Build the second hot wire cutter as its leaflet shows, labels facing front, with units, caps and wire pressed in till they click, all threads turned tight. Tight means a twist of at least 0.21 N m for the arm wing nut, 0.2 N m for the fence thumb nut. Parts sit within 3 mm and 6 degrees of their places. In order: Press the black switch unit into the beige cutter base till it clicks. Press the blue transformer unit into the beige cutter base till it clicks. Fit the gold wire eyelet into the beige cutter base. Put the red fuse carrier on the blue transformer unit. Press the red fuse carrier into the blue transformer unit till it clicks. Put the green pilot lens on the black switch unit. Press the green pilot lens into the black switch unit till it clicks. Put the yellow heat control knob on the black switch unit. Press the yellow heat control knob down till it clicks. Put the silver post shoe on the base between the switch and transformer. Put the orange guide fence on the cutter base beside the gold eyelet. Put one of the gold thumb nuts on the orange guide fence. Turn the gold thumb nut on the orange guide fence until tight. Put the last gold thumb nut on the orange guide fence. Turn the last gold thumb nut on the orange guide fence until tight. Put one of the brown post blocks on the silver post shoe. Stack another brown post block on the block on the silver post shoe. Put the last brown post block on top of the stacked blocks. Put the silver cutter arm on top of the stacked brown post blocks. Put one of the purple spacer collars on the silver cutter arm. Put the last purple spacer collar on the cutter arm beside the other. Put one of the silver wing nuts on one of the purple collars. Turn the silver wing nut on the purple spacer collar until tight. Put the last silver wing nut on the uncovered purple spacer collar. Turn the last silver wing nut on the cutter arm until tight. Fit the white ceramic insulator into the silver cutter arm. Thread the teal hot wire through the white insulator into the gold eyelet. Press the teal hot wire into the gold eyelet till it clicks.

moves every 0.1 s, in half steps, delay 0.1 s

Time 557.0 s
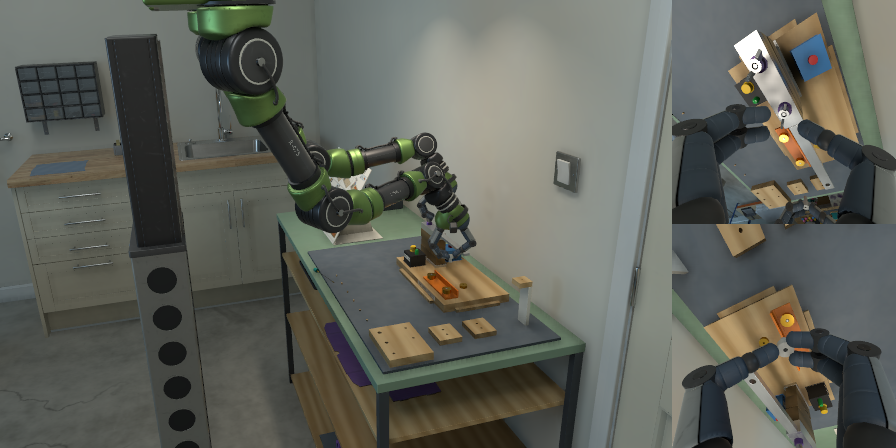C520 R577656617499600500400499503008t500486629i512511630m488512631e492599559 L576649672493600502595507470026t500522629i512479631m488479631e479594651

R561470576500492500500
R542484553500494500500
R522494525
hold
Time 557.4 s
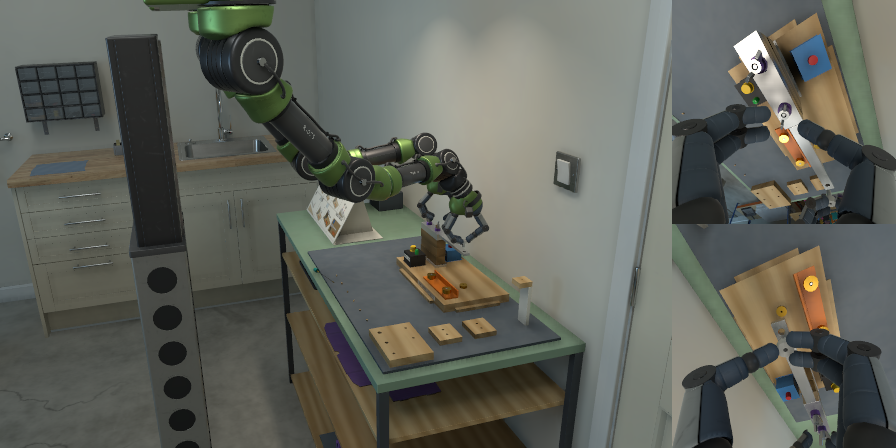C520 R587651630499600499400499499008t500486629i512511630m488512631e505586572 L576649672493600502595507470026t500522629i512479631m488479631e479594651

hold
R497498496502500498500t500502500i500497498
L498498498
hold
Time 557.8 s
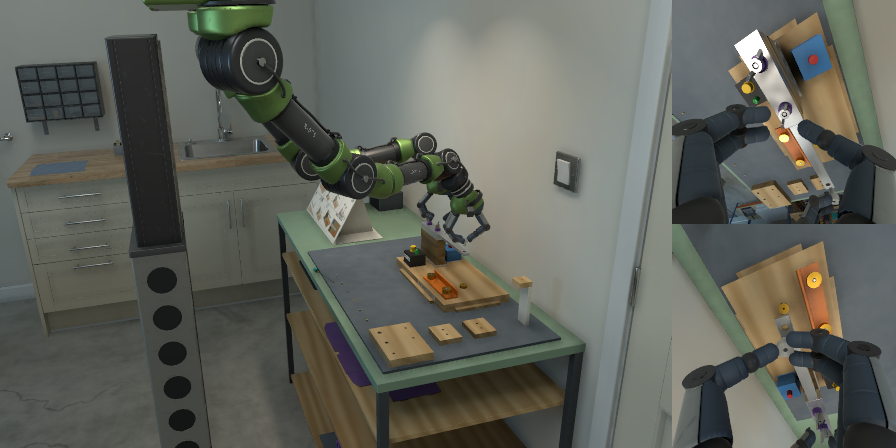C520 R588651631500600500400500499008t500486629i512511630m488512631e506585573 L576649672493600502595507470026t500522629i512479631m488479631e479594651

hold
R497502492501500504500
R496506488499500508500
R498508484500500512500
